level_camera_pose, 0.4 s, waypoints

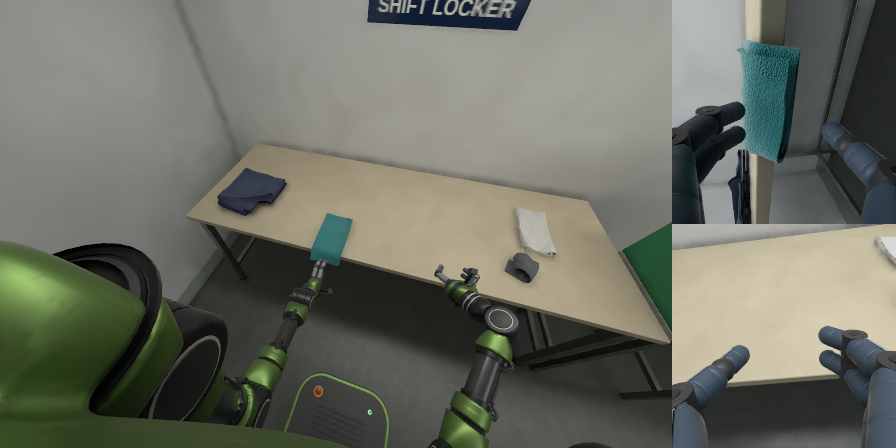R 409 706 376, 26 48 84, 95 1 -30, 60, tips 0 -39 145, 12 38 147, -12 38 147. L -62 904 491, 28 25 93, -7 97 -24, 67, tips 0 43 146, 12 -41 147, -12 -41 146. Base. Head 18 50. Camera 1689, 0 77 64, 100 0 0
R602677344526548584595501470060t500500500i500500500m500500500 L484726373528525593493597476067t500500500i500500500m500500500 B500500500 E500500

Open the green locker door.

L489726387528521594494598480073t500503500i500497500m500496500 E501500
